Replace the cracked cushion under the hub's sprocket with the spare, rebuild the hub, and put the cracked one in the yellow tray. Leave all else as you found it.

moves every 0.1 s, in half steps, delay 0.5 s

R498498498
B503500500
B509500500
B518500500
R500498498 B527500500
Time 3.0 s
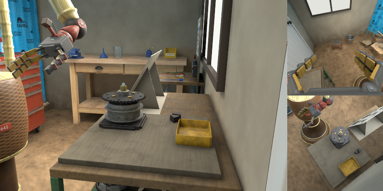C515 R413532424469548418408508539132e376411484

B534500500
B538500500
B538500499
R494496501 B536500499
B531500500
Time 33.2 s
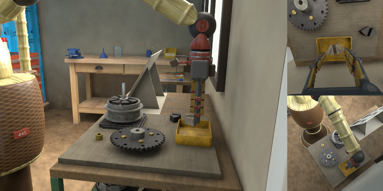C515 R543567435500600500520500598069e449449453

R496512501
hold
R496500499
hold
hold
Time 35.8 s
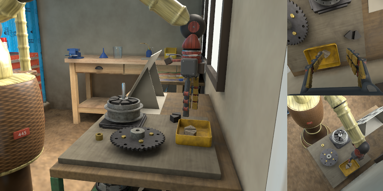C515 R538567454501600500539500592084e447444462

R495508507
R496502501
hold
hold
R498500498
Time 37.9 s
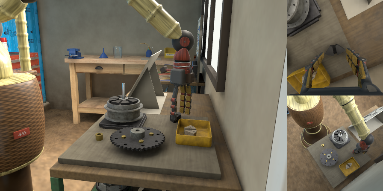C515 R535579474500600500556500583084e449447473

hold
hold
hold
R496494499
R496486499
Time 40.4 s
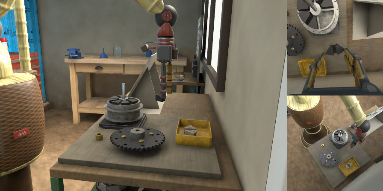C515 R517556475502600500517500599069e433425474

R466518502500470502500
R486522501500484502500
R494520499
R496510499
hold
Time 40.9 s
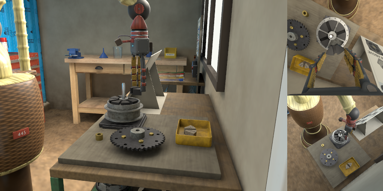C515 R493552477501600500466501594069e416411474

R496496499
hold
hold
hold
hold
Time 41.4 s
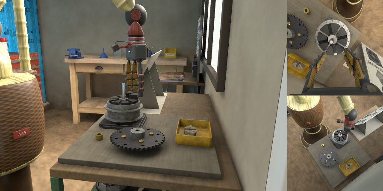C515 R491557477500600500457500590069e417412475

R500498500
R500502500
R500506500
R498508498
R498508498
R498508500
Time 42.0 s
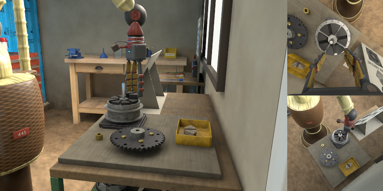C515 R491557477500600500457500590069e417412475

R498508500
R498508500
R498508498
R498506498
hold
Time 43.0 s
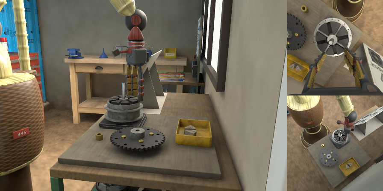C515 R491561477500600500457500590069e420414475

hold
R498496500500500500513
hold
hold
hold
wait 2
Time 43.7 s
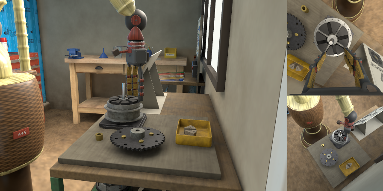C515 R491561477500600500457500590069e419414475

R496494499
R496484499
R497466496500496498500
R497440494497490496500
R495420487495478495500
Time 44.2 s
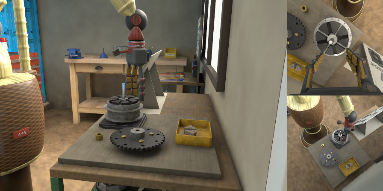C515 R491561477500600500457500590082e420414475

R497410472490460492500
R499418453486446490500
R501440439482438489500
R501468429478434492500
R500490425474434493500
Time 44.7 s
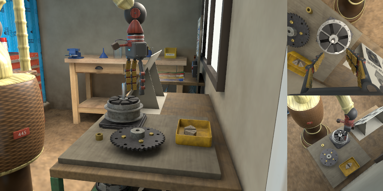C515 R491555477501600499454501589082e416411475

R501506420474436493500
R501516418473436495500
R498528417469436498500
R498536417467436498500
R498542417465436498500
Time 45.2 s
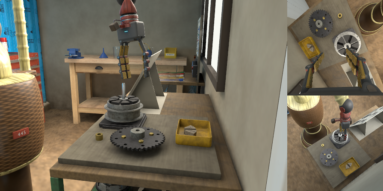C515 R492538463513598488417517552082e403402472

R501548418464438501500
R500554423462440503500
R500558427462442503500
R498558435462444503500
R499552449464452505500
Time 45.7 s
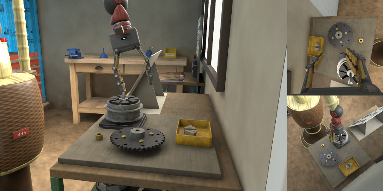C515 R492544444525594477403526500082e402403467

R498542466470462504500
R499528484478474502500
R497518494486484501500
hold
hold
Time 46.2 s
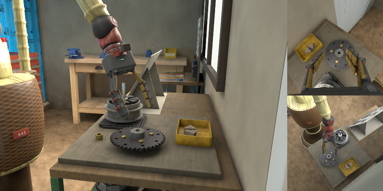C515 R493559424539585464421511440082e405414461

hold
hold
hold
hold
R496498499
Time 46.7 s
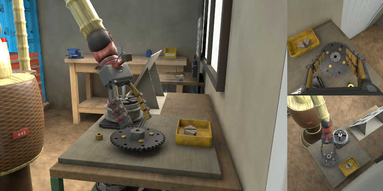C515 R493565421544580460432500426082e403424461

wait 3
R498506498500500500476
R498514498
R498524498
R500526500500500500500
R498524500
R498516500
R496508501
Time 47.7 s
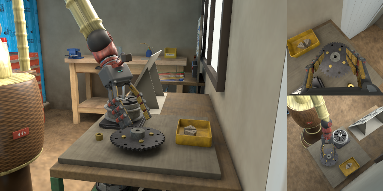C515 R493566420544580460432500426082e403424461

hold
hold
hold
R496498499500500500471
hold
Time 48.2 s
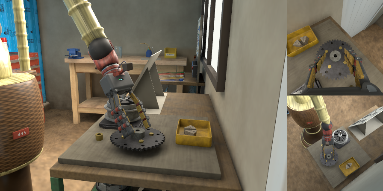C515 R493572420543581460432500427066e406429460

hold
hold
hold
hold
hold
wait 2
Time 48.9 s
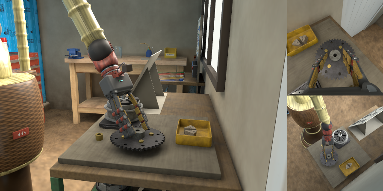C515 R493573420543581460432500426057e406430460

hold
R498496498
R498488498
R498478500
R496456503500498500500
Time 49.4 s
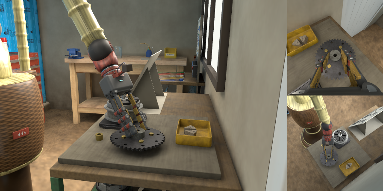C515 R493573420543581460432500427043e406430460

R497430507500496498500
R494410520500494498500
R488396535500492498500
R485396550500490498500
R483402560500488498500
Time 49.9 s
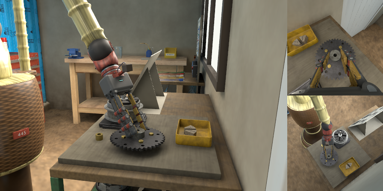C515 R493573421543581460432500426042e406429460

R480412567500486500500
R481416573500486498500
R478422577500486498500
R475426582500486498500
R474432586500484498500
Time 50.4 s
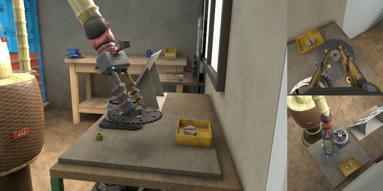C515 R491554427545581463437500423042e397413464

R474440588500484498500
R474454588500482498500
R475466584500482498500
R481486569501484496500
R485504550502488498500
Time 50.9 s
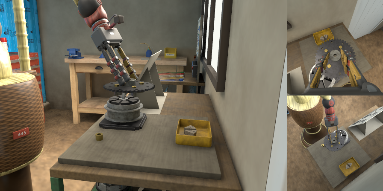C515 R485536446548582469446500416042e383399471

R491522526500492498500
R494530511500494498500
R496528503
R496514501
R496500501
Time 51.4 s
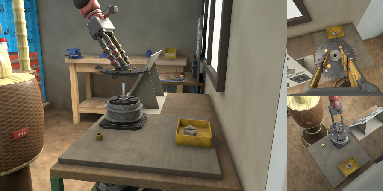C515 R479528467553581476459499409042e372394475

hold
hold
hold
hold
hold
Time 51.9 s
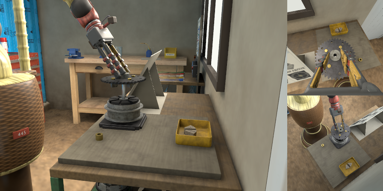C515 R478536471555581478463500407042e374399476

R498488498
hold
hold
hold
hold
hold
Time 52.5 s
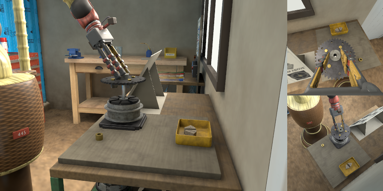C515 R478537471555581478463500407042e374399476

R494492501500500498500
R494496501
R494498501
R494500499
R496502499
R496504499
R496504501
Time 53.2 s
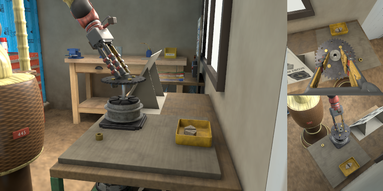C515 R478537471555581478463500407042e374399476

R494502501
R496500501
R496502499
R496502499
R496504499
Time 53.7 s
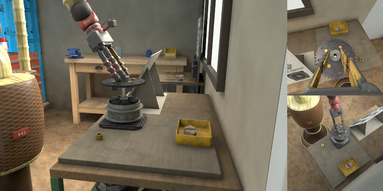C515 R478540471555581478463500407042e375401476

R496504501
R496502501
R494504501
R496502499
R496502499
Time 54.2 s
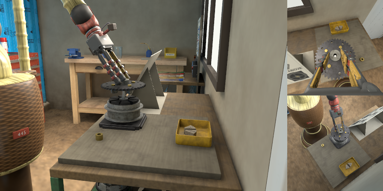C515 R478543471555581478463500407042e376403476

R496502499
R494504501
R496504501
R496500501
R496502499
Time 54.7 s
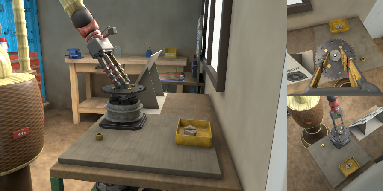C515 R478546471555581478463500407042e377405476

R496502499
R496504499
R496504501
R496502501
R496502501
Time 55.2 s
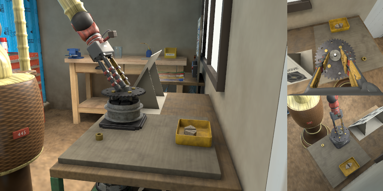C515 R478549471555581478463500407042e379408476

R496502499
R496502499
R496500499500498498500
R496500501
hold
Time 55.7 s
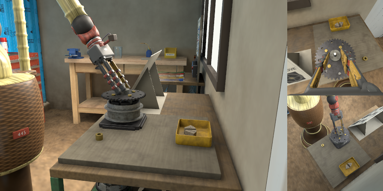C515 R478552471555581478463500407042e380410477

hold
R496492501500500498500
hold
hold
hold
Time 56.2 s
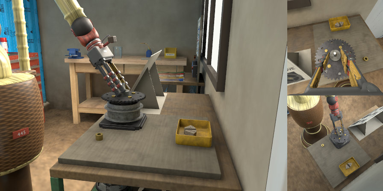C515 R478553471555580478463500407042e380412477

R494490501
hold
R496490499
hold
R498496498500500500512
hold
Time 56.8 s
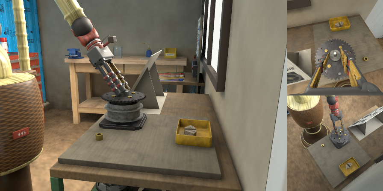C515 R478553471556580478464499407042e379412477

hold
hold
hold
hold
hold
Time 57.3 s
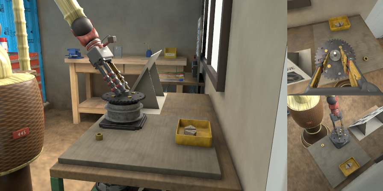C515 R478553471555580478464499407042e379412477

R498494498
R498486498
R495466497502502502500
R495446495502504502500
R488436478500508500500
R480440457500514500500
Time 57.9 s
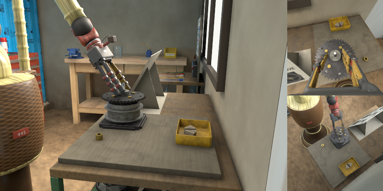C515 R478553471556580478464499407055e380412477

R469460431500520500500
R461486412500522502500
R457516402498524500500
R459534402498524498500
R459554410498522498500
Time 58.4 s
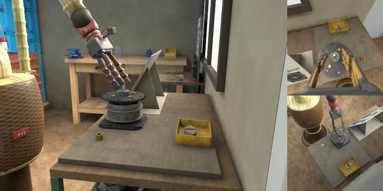C515 R477544469555581477461500408055e376405476

R462566420498520498500
R469580433498518498500
R473588444498516498500
R480586461498512498500
R485576476498510498500
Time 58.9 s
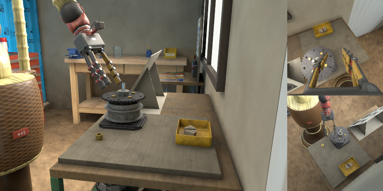C515 R469543448550581468445501417055e371403472

R491556487
R493538495
R496518499500502498500
hold
hold
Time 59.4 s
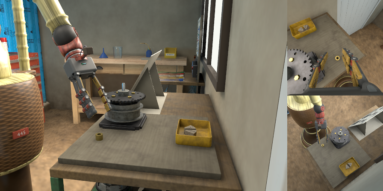C515 R462561433545580461434500425055e376419468

hold
hold
hold
hold
hold
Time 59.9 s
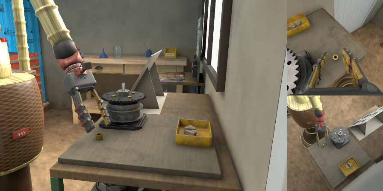C515 R461572430544579458431500428055e379427468

hold
R496506499500500500487
R496514499e516512497
R498524500e528514497
R500526500e534516496
R498526500e530516496
R498518498e522514496
R496508499e512508498
hold
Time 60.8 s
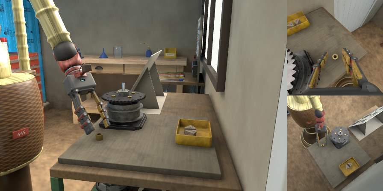C515 R461574430544579458431500428055e380428467

hold
R496498501500500500468
hold
hold
hold
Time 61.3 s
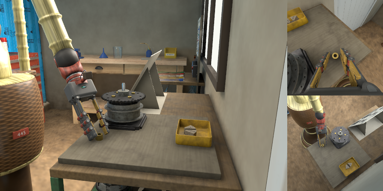C515 R461580430544579458431500428041e386431467

hold
hold
hold
hold
hold
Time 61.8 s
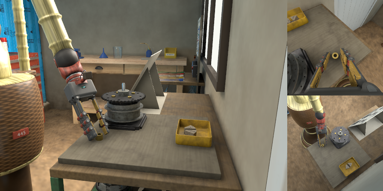C515 R461580430544579458431500428039e386431467

hold
R500496498
R500488498
R500476500
R499454504500496500500
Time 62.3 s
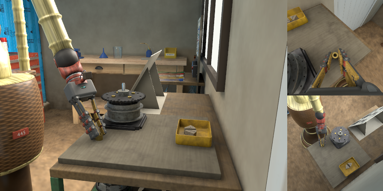C515 R461580431544579458431500428023e386431467

R500434510500494500500
R506414521500492500500
R513408534500490502500
R520408549500488502500
R526414560500486502500
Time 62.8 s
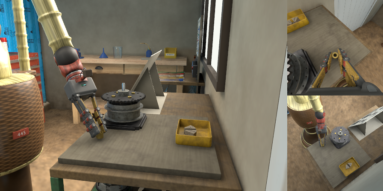C515 R461577431544579458431500427022e385429467

R530420570500484502500
R531426576502484502500
R531432580502482500500
R532438583502482500500
R532450583500482500500
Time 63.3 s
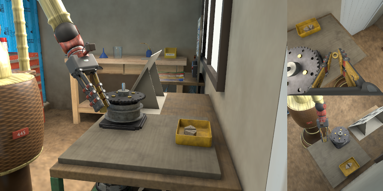C515 R465556439547580462438500422022e378414469

R531462578500482500500
R526484562500482498500
R516498544502484498500
R506512521
R501512508
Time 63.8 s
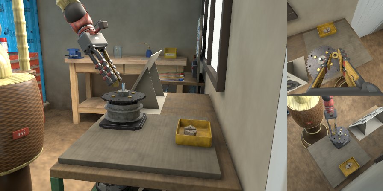C515 R473539459552580470450500414022e374401474

R496512501
hold
hold
hold
hold
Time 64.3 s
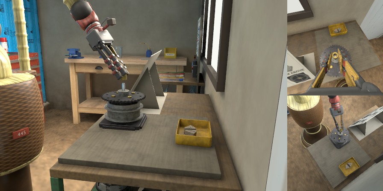C515 R478538471555580476460500408022e376400476

hold
R498500498
R496502501498498498500
R496504501
R494506501
R496508499
R498510498
